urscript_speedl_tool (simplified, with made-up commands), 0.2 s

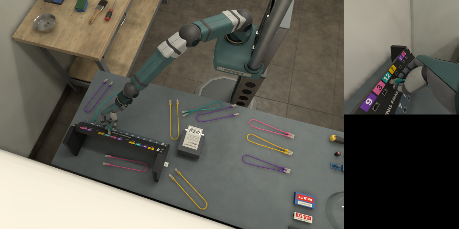R -372 1107 385, -9 69 -72, -98 8 20, 9, tips 15 29 124, 15 64 125, 6 44 75. Base. Camera 2090, -5 93 38, 100 5 0

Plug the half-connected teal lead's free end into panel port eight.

speedl(in_tool([-0.013, -0.008, -0.012, -0.17, 0.48, -0.02]), a=5)
rq_move(231)
set_thumb([0.000, 0.000, 0.000])
set_index([0.000, 0.000, 0.000])
set_middle([0.000, 0.000, 0.000])
set_base([0.000, 0.000, 0.00])
